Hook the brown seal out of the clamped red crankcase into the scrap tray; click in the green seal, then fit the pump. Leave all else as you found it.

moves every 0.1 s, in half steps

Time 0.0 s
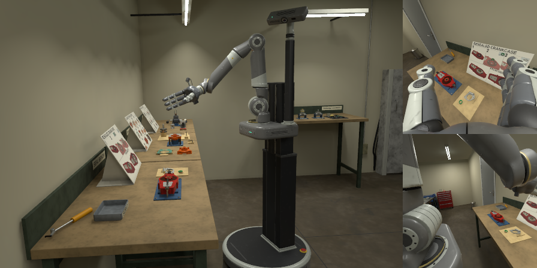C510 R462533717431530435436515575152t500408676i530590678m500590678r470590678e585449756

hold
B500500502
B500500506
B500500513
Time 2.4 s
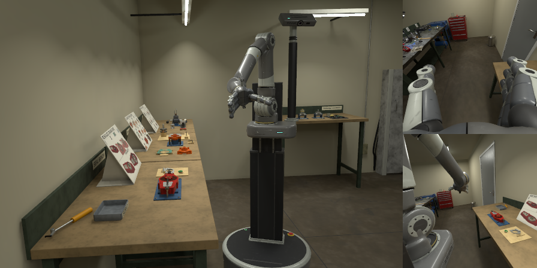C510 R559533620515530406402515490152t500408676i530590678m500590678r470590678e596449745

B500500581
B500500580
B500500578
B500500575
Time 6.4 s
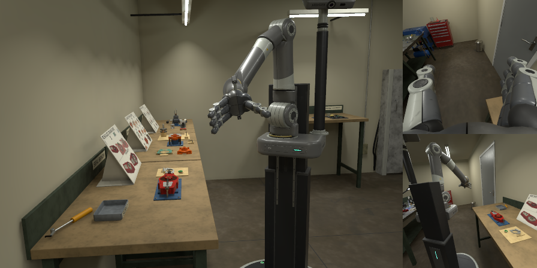C510 R526533517492530405402515513152t500408676i530590678m500590678r470590678e594449632

B565495429
B562495433
B558496437
B554496441
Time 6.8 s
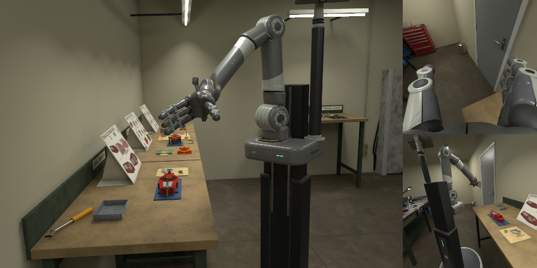C510 R486533513472530409407515533152t500408676i530590678m500590678r470590678e576449610

B550496445
R501500501 B546497451
B540497459
B535498464
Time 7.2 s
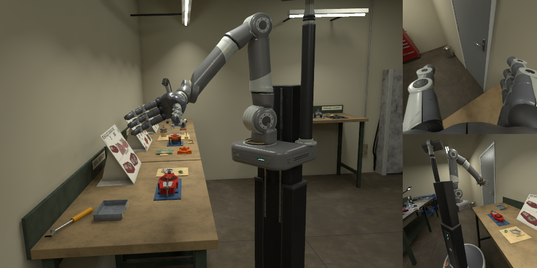C510 R459533515460530414412515546152t500408676i530590678m500590678r470590678e560449597

B529498471
B523499477
R503498500 B517499485
R504498499 B511499491
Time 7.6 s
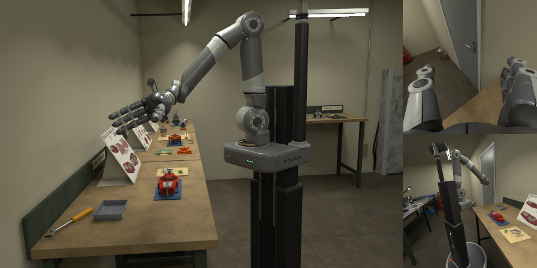C510 R443533518453530417417515553152t500408676i530590678m500590678r470590678e551449591

B505499496
hold
hold
hold
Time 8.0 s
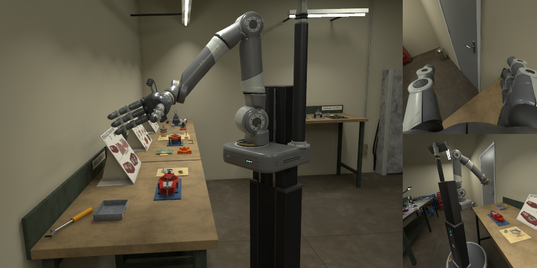C510 R443533517452530417417515553152t500408676i530590678m500590678r470590678e550449591

hold
hold
hold
hold
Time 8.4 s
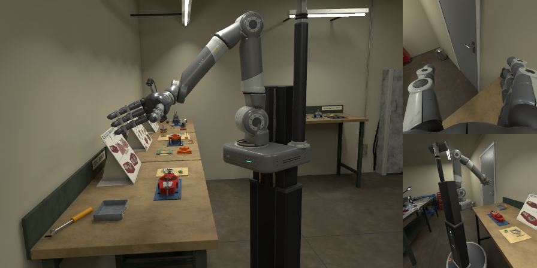C510 R443533518452530418417515554152t500408676i530590678m500590678r470590678e550449591

hold
R496506501510496504500t500502500i500498500m500498500r500498500 B500500500
R491512503521492507500t500511500i500489500m500489500r500489500
R484520504531488509500t500512500i500488500m500488500r500488500
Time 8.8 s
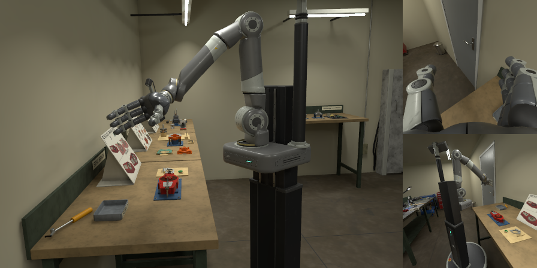C510 R441535518454537419414506551146t500414677i530583679m500583679r470583679e549449591

R482526504539486512500t500510499i500489499m500489499r500489499
R479530504545484515500t500508499i500490499m500490499r500490499
R477532505551482518500t500507500i500489500m500489500r500489500
R474534505552482519500t500506500i500488500m500488500r500488500
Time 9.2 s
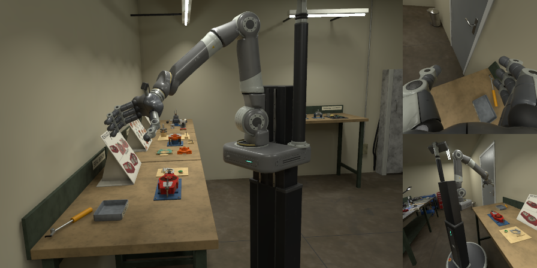C510 R437542519458556428410482539126t500423676i530572678m500572678r470572678e546449589

R474536505551482521500t500507500i500488500m500488500r500488500
R473536507549482522500t500507500i500488500m500488500r500488500
R473538507549482525500t500508499i500488500m500488500r500488500
R472538508548480526500t500509499i500488500m500488500r500488500
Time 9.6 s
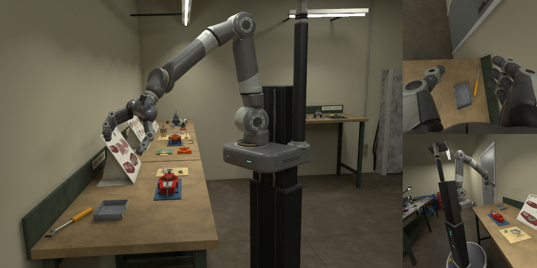C510 R430552521455573449413452509101t500432676i530556678m500556678r470556678e541449587

R471540511548480526500t500510499i500488500m500488500r500488500
R469542511546478528500t500510500i500488500m500488500r500488500
R469546511543476531500t500511500i500488500m500488500r500488500
R467548512540476531500t500511500i500489500m500489500r500489500
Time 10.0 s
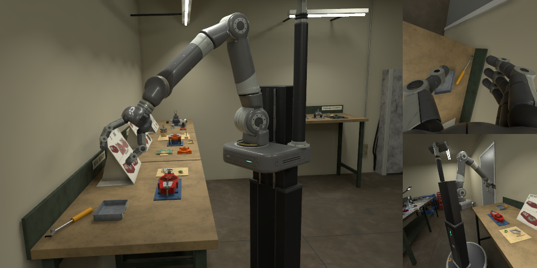C510 R422561524445576465427436475076t500443676i530542678m500542678r470542678e534451583

R466548513540474531500t500511500i500495500m500495500r500495500
R463552516539470529500t500512500i500495500m500495500r500495500
R461556520536466529500t500512500
R457558527535464528500t500512500
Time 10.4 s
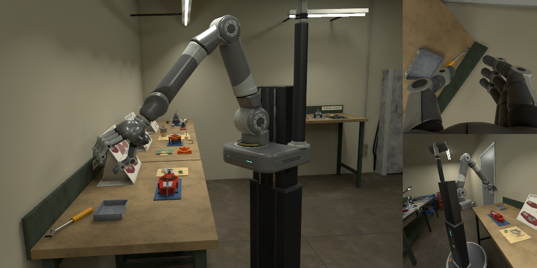C510 R415571527437572471450434445060t500454676i530536678m500536678r470536678e524454577

R454558527531462526500t500503500i500497500m500497500r500497500e434526492
R456554523525460520500t500511498i500493499m500493499r500493499e429528507
R459550523521460516500t500502500i500499500m500499500r500499500
R460548525518460513500t500511498i500496499m500496499r500496499
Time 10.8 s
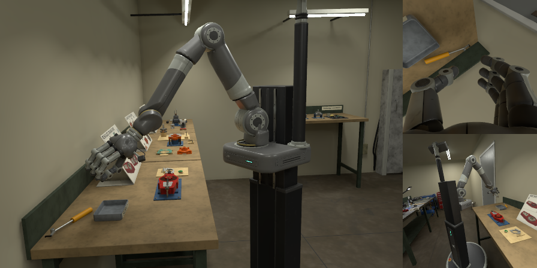C510 R403584532435567464485443419046t500463675i530532678m500532678r470532678e509460578

R461546526517460509500t500500501i500504501m500504501r500504501
R466540522514462506500i500503500m500503500r500503500
R470534521511466503500
R476526518510470502500i500502500m500502500r500502500
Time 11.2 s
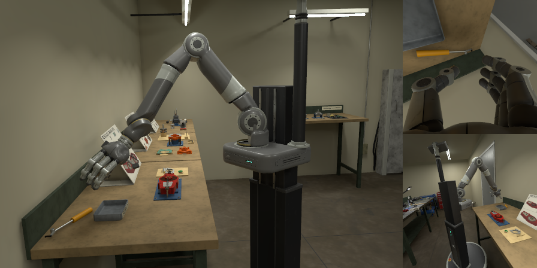C510 R396592535444569455512453413048t500463676i530535678m500535678r470535678e494468591

R480520514507476502500
R484514510506482500500t500499500
R489510508506486500500e481522541
R489508508504488501500e487514515
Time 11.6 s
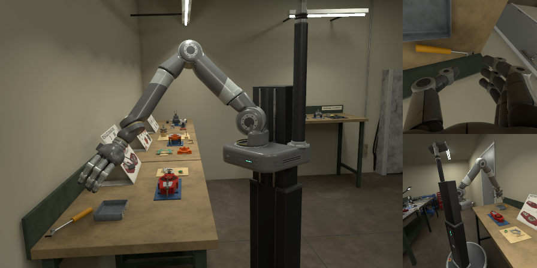C510 R393595538449571451524457413049t500463676i530535678m500535678r470535678e488474604

R490512504506486500500e487512501
R486514505508482500500e486510480
R481518510511474497500e483510456
R476522512517466498500
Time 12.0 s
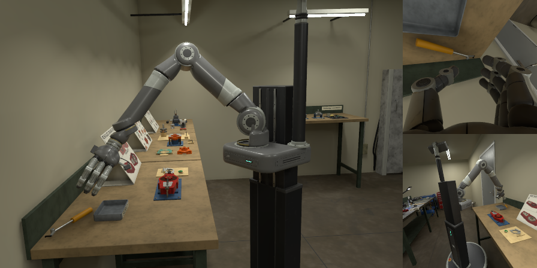C510 R389599539459575448538463415050t500463676i530535678m500535678r470535678e485477600

R473528515523458495500
R471528516527454493500
R470526515533454494500
R471524514535454494500
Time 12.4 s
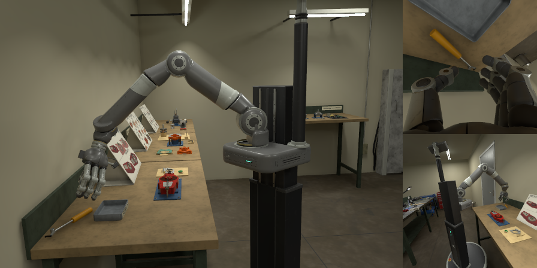C510 R384604542477585453562476426050t500462676i530535678m500535678r470535678e477485587

R474522511538456494500
R476520509538458494500
R477520508540458495500
R480518508540462495500e480560427
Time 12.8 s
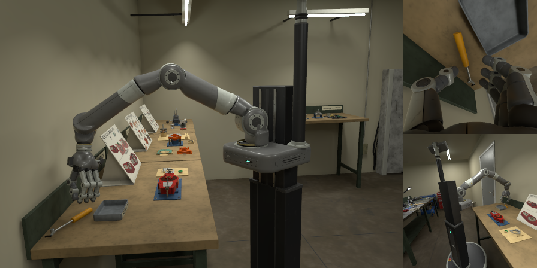C510 R378610546495598479586493449050t500462676i530535678m500535678r470535678e470497574

R483516502535466496500e486558425
R487512498530472496500e490552440
R490510501521480496500e494544456
R493508501513488499500e498528472
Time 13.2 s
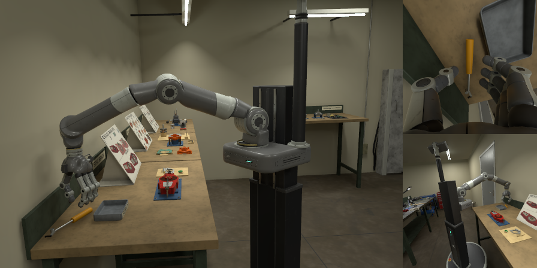C510 R376613548500600499594499466050t500462676i530535678m500535678r470535678e468509561

R499504499506494500500
hold
hold
hold
Rt500501500i500499500m500499500r500499500
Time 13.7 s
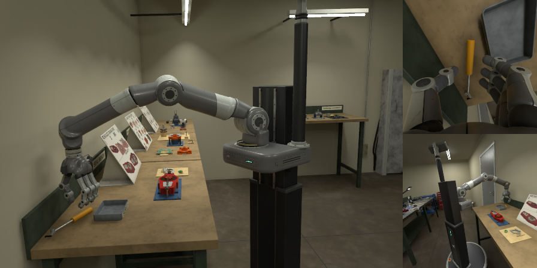C510 R376613547500600500594500467050t500462676i530535678m500535678r470535678e468510560

R500510497t500505500i500495500m500495500r500495500
R500522497
R499532499t500505500i500495500m500495500r500495500
R499536496t500505500i500495500m500495500r500495500
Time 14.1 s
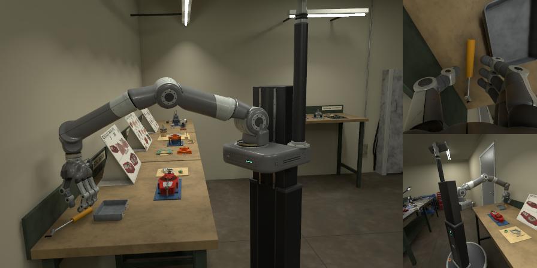C510 R375618547500600500594500467040t500467676i530530678m500530678r470530678e467512559

R500538497t500505500i500495500m500495500r500495500
R499536496t500507498i500497499m500497499r500497499
R500530497t500502500i500498500m500498500r500498500
R500522497t500508498i500496499m500496499r500496499
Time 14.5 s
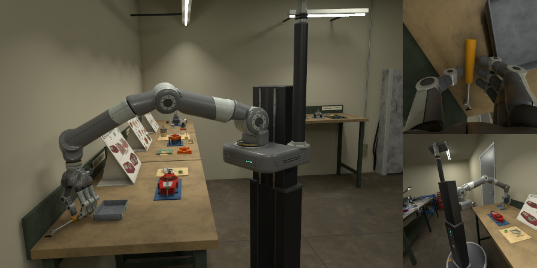C510 R375625546500600500594500467031t500472675i530526678m500526678r470526678e465517558

R500516500t500499501i500501501m500501501r500501501
R500512500t500506499i500497500m500497500r500497500
R500506500t500497501i500502501m500501501r500501501
hold
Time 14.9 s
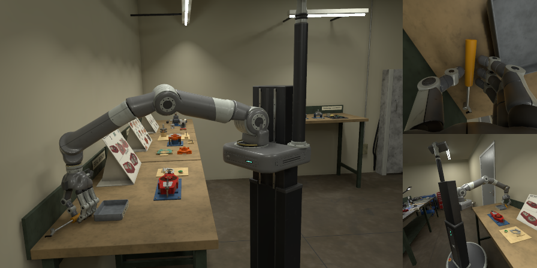C510 R375628546500600500594500467027t500475675i530524678m500525678r470525678e465519558

hold
Rt500503500i500496500m500496500r500496500
Rt500504500i500495500m500495500r500495500
hold
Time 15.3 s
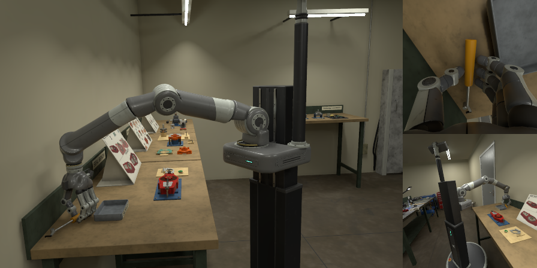C510 R375628546500600500594500467023t500475675i530522678m500522678r470522678e465519558

Rt500504500i500495500m500495500r500495500
Rt500504500i500495500m500495500r500495500
Rt500504500i500495500m500495500r500495500
Rt500501500i500499500m500499500r500499500
Rt500511496i500495498m500495498r500495498
Rt500521491i500490496m500490496r500490496
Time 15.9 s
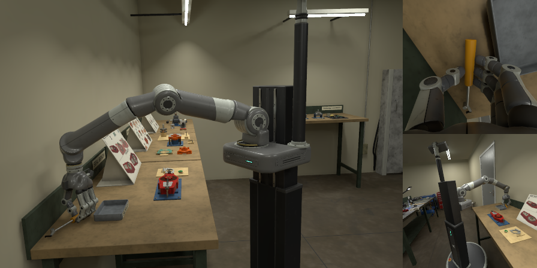C510 R375627546500600500594500467018t500477676i530518678m500518678r470518678e465519558

Rt500529486i500485494m500485494r500485494
hold
Ri500484494m500484494r500484494
hold
hold
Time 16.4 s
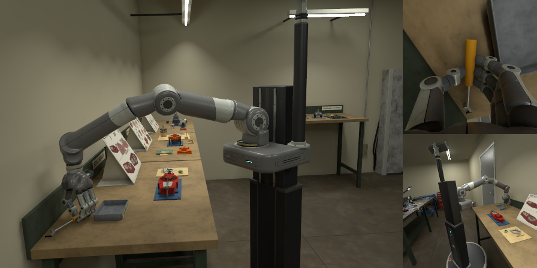C510 R375628546500600500594500467015t500479675i530518678m500518678r470518678e465519558

R501476501
R505450509499502499500
R525434529490510493500
R547436552480520485500e512426555
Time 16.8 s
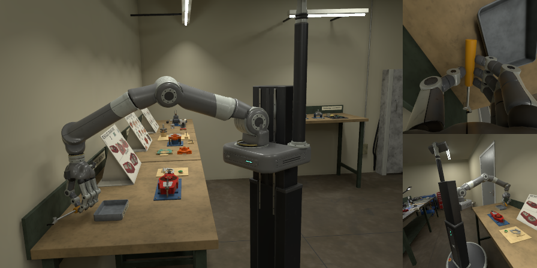C510 R379617550504600495592495462015t500479675i530517678m500518678r470518678e467511560

R561446569474526481500e513426577
R572456581472530477500e512434585
R578462581469532474500e514446589
R579464579467534474500e517454592
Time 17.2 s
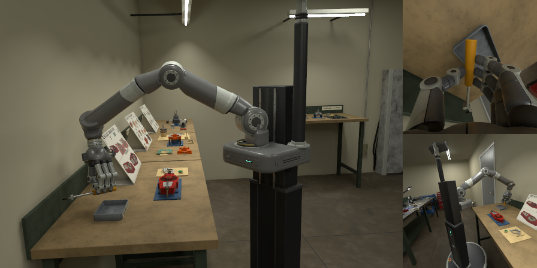C510 R395608567516595471578470445015t500479675i530517678m500517678r470518678e470496578

R582468579467534474500e518462594
R585468577465536472500
R589472575464538471500
R592476573462538470500
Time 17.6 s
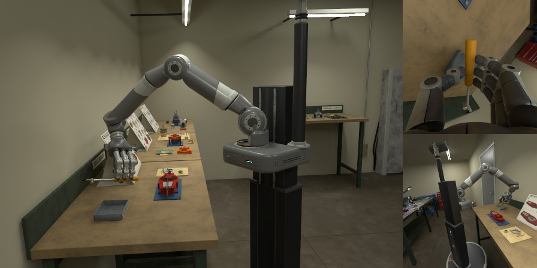C510 R414601583521580443552442438015t500479675i530517678m500517678r470517678e475487597

R595478570460538469500
R598482567460538469500
R601488564461538471500
R603490562461540471500
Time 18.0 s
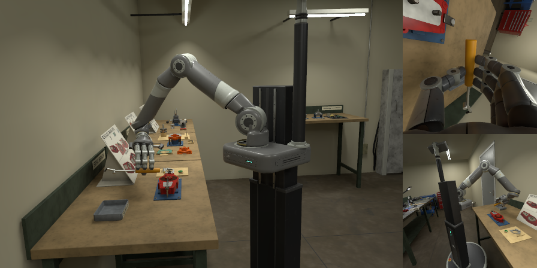C510 R433597595516559421523420445015t500479675i530517678m500517678r470517678e481485617

R606494559460540469500e536512598
R609498556461538471500e538520600
R609502553461538471500
R609504547462538472500
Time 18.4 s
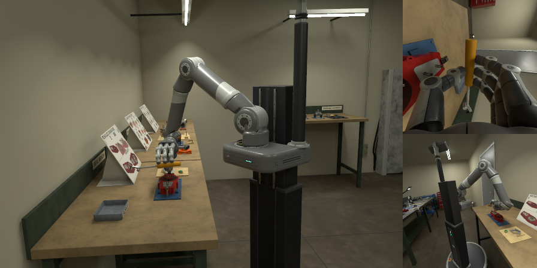C510 R456596608499532405490406469015t500479675i530517678m500517678r470517678e489488637

R611506546464536474500
R609508545465534475500
R604510539469530477500
R594510534472526480500
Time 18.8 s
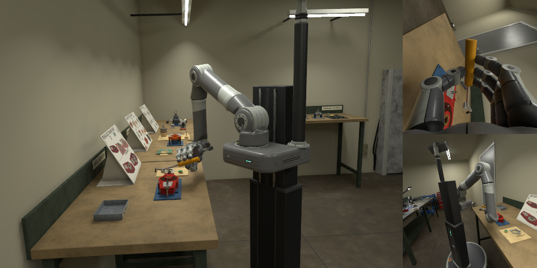C510 R482597619473507404465406503015t500479675i530517678m500517678r470517678e500496656

R574508526478522483500
R553506518485516487500
R528504509492506494500
hold
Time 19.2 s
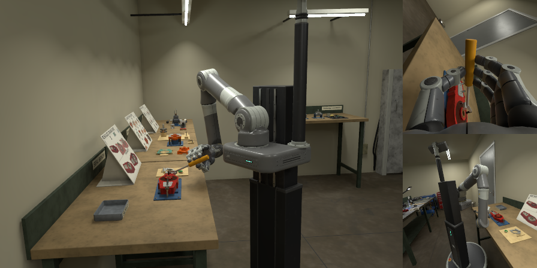C510 R492598622464500407459410516015t500479675i530517678m500517678r470517678e508502666

hold
R499498499
hold
hold
hold
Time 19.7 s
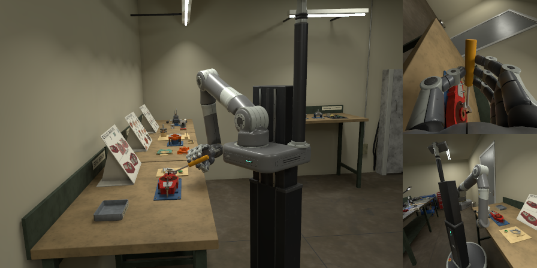C510 R491598622465500406459410516015t500479675i530517678m500517678r470517678e508502666

R501512499
R501524499500500503500
R500524500
R500518500
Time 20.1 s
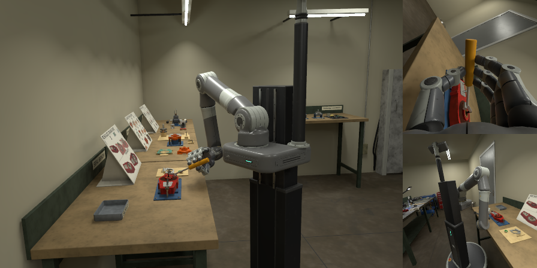C510 R491601622465499406460410516015t500479675i530517678m500517678r470517678e507506667

R500514500
R496510501501500499500
R491504503
R491502503
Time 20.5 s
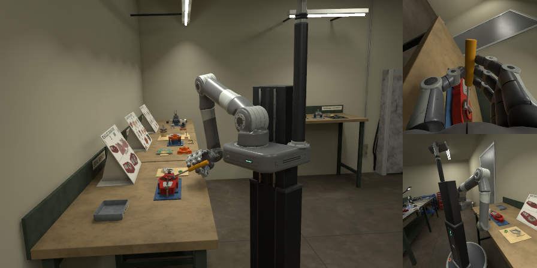C510 R491604623465500406460410515015t500479675i530517678m500517678r470518678e506508668

R496506501503500506500
R501510499504500510500
R503514500505502511500
R503514500505502511500
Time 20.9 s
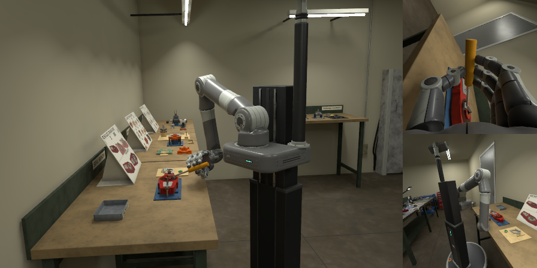C510 R491606622465500406466407513015t500479675i530518678m500517678r470517678e506510668

R501514499505500511500
R501516499507500513500
R501516499507500513500
R501516499504500513500
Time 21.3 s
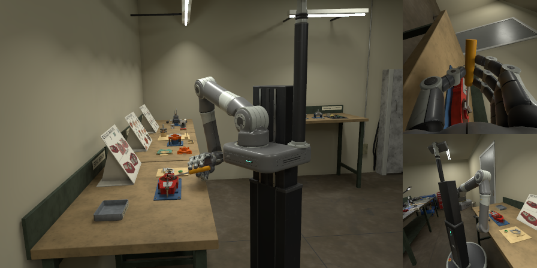C510 R492609622465500406474404510015t500479675i530518678m500517678r470517678e505513669

R501512499505500514500
R503508500507500516500
R504504499507500516500
R506498497507500516500
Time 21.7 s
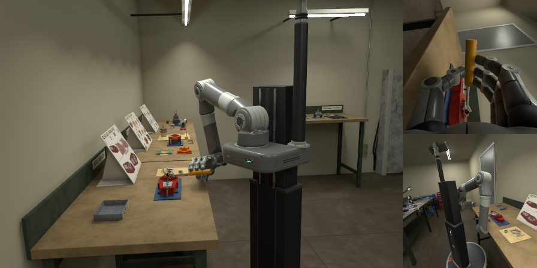C510 R493611622464500407484401506015t500479675i530518678m500517678r470517678e505515670

R506484497507500516500
R504474499507500516500
R501482499
R501494499
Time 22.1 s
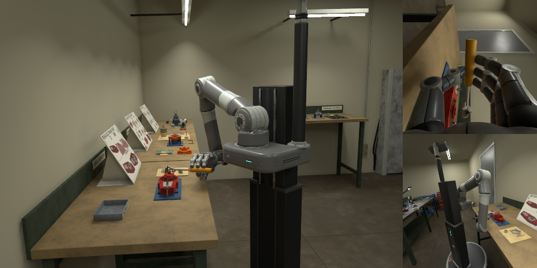C510 R494608621464500407496400501015t500479675i530518678m500517678r470517678e505511669

hold
hold
hold
R482480498506494500500
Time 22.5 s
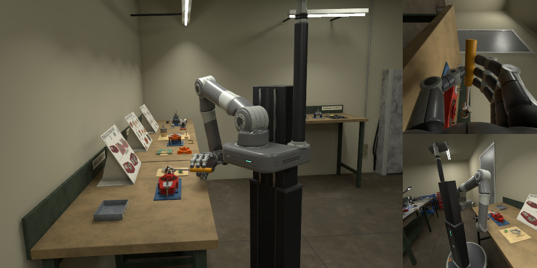C510 R494607621464500407495400502015t500479675i530518678m500517678r470517678e505511669

R460460496510486499500
R441446487513480496500
R428440480516476496500
R420446469517474498500
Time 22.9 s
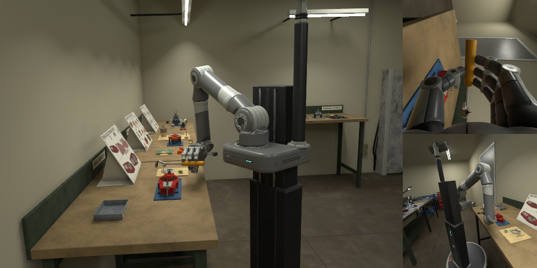C510 R482597619478510403494401491015t500479675i530518678m500517678r470517678e500495656

R417456457518474499500
R418470446518476499500
R419482439518476499500
R424498435518476502500
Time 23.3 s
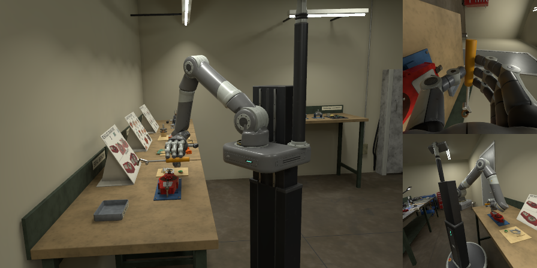C510 R464590607498525403496403475015t500479675i530518678m500517678r470517678e493485639

R426510432518476505500
R432520429518476505500t500526488i500483493
R438532427518476505500
R445544428517476506500
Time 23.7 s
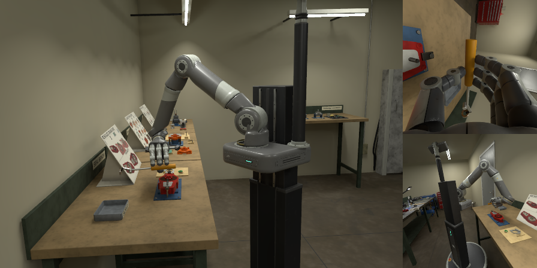C510 R449595591516538409505408462015t500479675i530517678m500517678r470517678e483486624

R452554433517478509500
R462564437517478509500
R471568441517478506500
R478552454520484495500
